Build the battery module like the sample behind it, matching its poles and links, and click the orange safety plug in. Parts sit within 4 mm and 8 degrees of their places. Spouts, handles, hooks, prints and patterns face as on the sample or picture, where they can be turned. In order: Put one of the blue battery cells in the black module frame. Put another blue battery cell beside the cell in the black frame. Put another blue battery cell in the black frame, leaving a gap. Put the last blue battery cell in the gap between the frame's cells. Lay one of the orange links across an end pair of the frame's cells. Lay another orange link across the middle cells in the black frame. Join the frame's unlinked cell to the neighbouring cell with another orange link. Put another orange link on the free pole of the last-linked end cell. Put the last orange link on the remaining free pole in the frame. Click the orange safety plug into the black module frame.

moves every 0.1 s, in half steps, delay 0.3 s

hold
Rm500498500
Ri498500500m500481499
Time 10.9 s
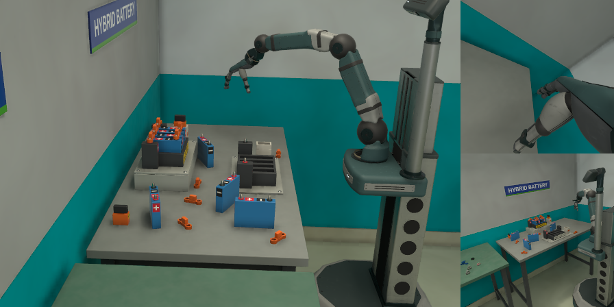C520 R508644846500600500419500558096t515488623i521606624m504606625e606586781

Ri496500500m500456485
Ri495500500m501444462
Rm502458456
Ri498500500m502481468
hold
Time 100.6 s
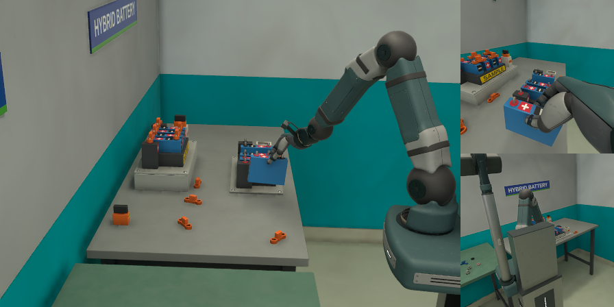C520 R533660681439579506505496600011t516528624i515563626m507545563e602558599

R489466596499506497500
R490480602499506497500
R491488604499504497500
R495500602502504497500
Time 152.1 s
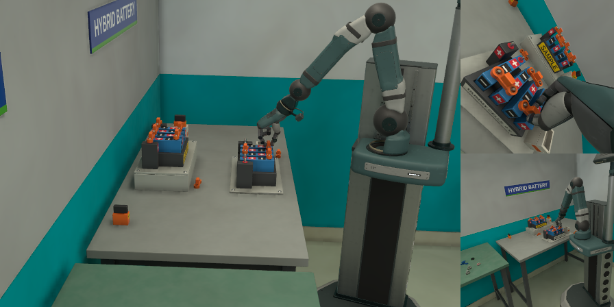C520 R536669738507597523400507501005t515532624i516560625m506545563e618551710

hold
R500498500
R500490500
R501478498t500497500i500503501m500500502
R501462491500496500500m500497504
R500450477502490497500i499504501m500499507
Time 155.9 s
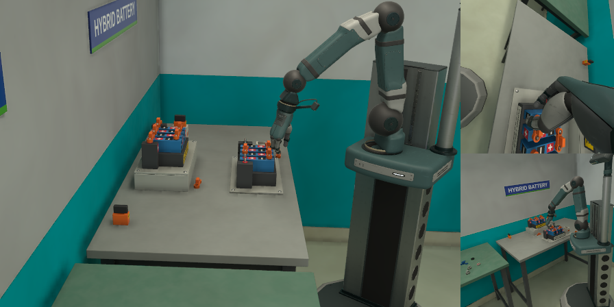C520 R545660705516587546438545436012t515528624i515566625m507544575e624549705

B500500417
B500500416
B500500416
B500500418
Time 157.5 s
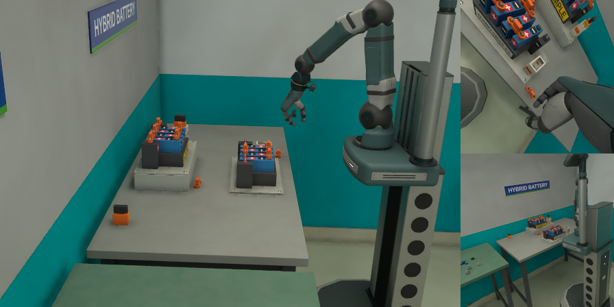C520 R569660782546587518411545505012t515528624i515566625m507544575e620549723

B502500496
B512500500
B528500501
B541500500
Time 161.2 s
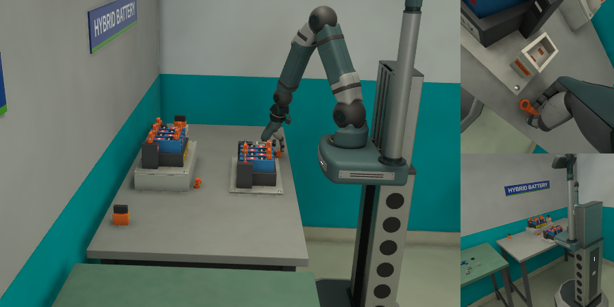C520 R550694788547587515412545511007t515530624i515561626m507544575e579557748

Rt500508498i501493498m500500497
Rm500500497
R501496498m500500497
R501488498t501507498m500500497
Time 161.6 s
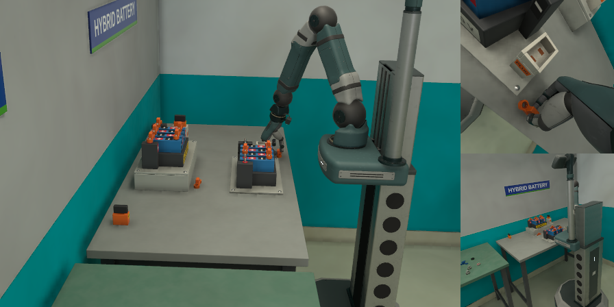C520 R550694788547587515412545511003t515533623i516558625m507544572e579557748

R497476498502500501500m500500497
R491464495
R484452488501500503500i501493498m500500497
R475440483502498504500
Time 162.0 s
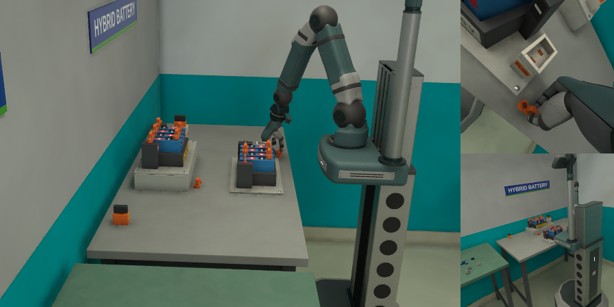C520 R550693787547587515412546511002t515534623i516558625m507544568e580557747

R463428473503498507500
R453424462502498508500m500501498
R441434451501498510500
R436448440501498514500
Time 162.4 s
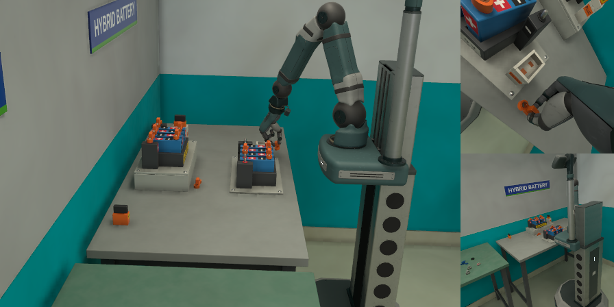C520 R547683785544588517410543511001t515535623i516558625m507544565e586553739

R432460431500496516500
R434466423500496516500
R436470417497496517500
R441474416497496517500
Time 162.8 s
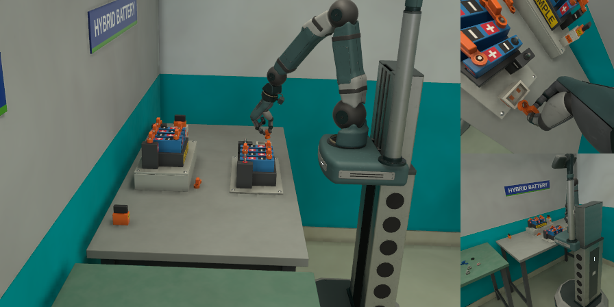C520 R537670778538590519408537510002t515535623i516558625m507545563e593550727

R451478422495496516500
R461482432494496513500
R472488450497496510500
R483494466497498505500
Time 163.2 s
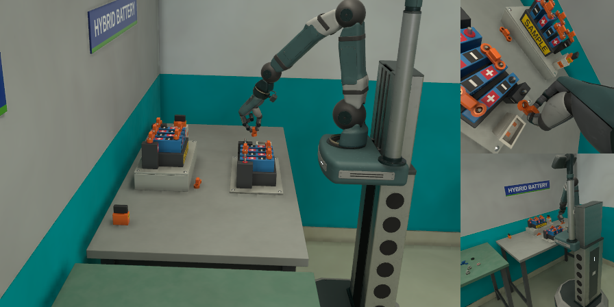C520 R522662760525595519403524506002t515535623i516558625m507545563e598549722

R492502481
R496508491499500502500
hold
hold
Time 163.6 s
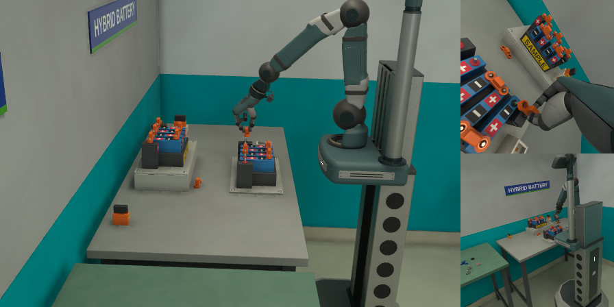C520 R516660750518597518402518503002t515535623i516558625m507545563e600549720

R500500500
hold
hold
R502502501502502508500
R503504502504504516500
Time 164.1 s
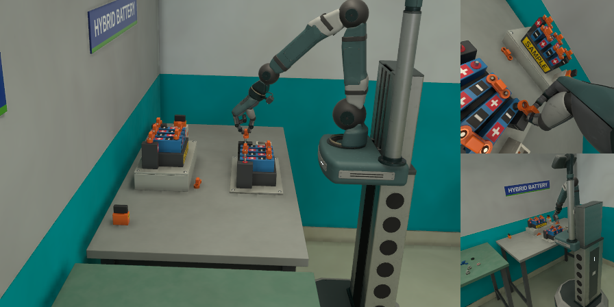C520 R515661749517597517402517503002t515535623i516558625m507545563e599549720

R504508500504504516500
R503512499502502513500
hold
R500502500501500503500
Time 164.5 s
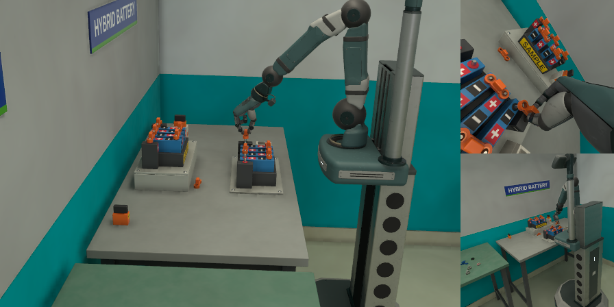C520 R515661749511598519401510505002t515535623i516558625m507545563e601548720

hold
hold
hold
hold
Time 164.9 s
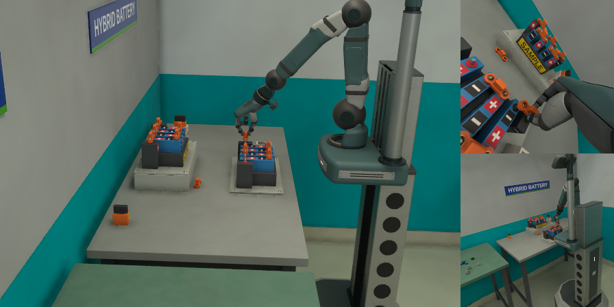C520 R515663749506598520400505506002t515535623i516558625m507545563e601548720

hold
R499504502
R499508502
R499510502
R500510500
R502510501
R502510501
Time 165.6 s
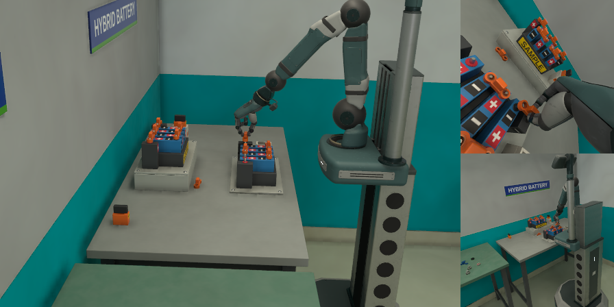C520 R515664749507598520400505506002t515535623i516558625m507545563e600548720

R500508500
hold
R501504498
R500506500
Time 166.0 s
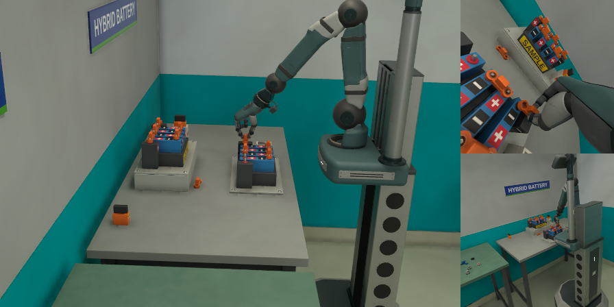C520 R515666750506598520400505506002t515535623i516558625m507545563e599549721

R500506500t502506499
hold
hold
Rt503507498i501492498
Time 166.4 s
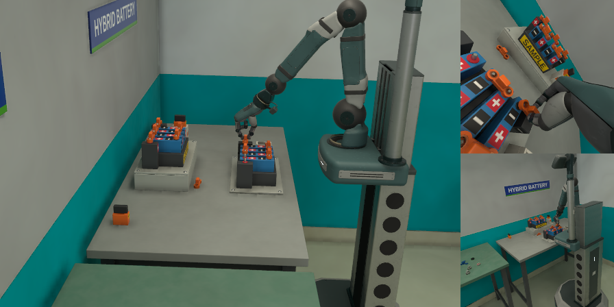C520 R515667749506598520400505506002t515535623i516558625m507545563e598549721

Rt503510497i502489497
R501510498t504520493i504480492m500499501
R501516498501498498500t505528487i506471485
R501520498t505528487i504471484
R502522497t504528487i502470483m500501499
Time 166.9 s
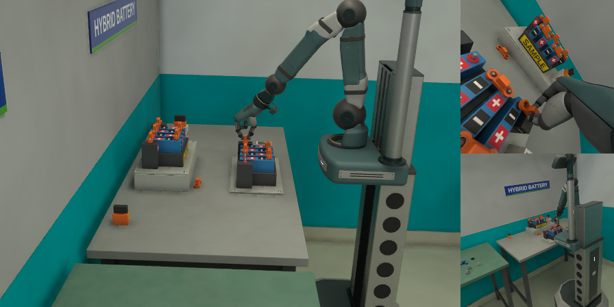C520 R515667749506598520400505506002t515535624i516558625m507545563e597549721

R501520498i504471484
Rt504529487
hold
hold
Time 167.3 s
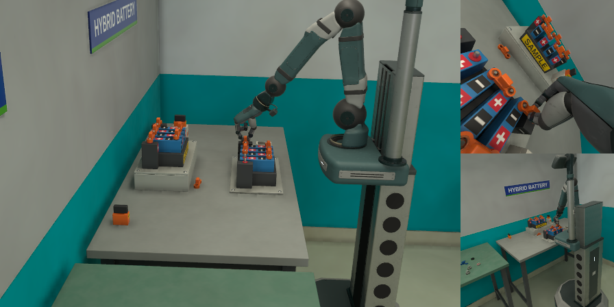C520 R515669749506598520400505505000t515536623i517556625m507544564e595549722

R502510501
R502504501t503523491i503478490
Rt501508498i501492498
R500504500t499499500i499501500
Rt499497500i499503500
